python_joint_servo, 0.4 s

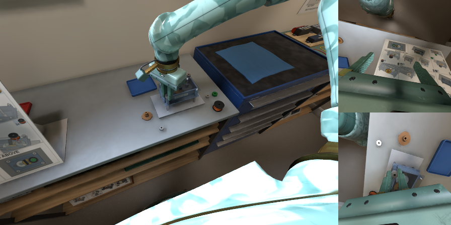R joints 131 28 -127 109 131 -73 148, 472 -136 926, 0 0 -100, 87 50 0, 16. L joints 147 68 -108 115 164 -133 96, 402 337 1106, 0 -1 -100, 1 100 -1, 110. Torso joints 254. Base. Head -21 55. Camera 169 -26 1277, 53 -21 -82, -36 -93 0
right.servo_j([2.291, 0.481, -2.220, 1.904, 2.280, -1.280, 2.588])
right.gripper.move(0.016)
left.servo_j([2.566, 1.194, -1.889, 2.004, 2.868, -2.316, 1.667])
left.gripper.move(0.110)
torso.move(0.254)
base.move(0.000, 0.000, 0.000)
head.move(-0.367, 0.963)

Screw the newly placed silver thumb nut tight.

right.servo_j([2.258, 0.502, -2.175, 1.903, 2.266, -1.327, 2.412])
right.gripper.move(0.031)
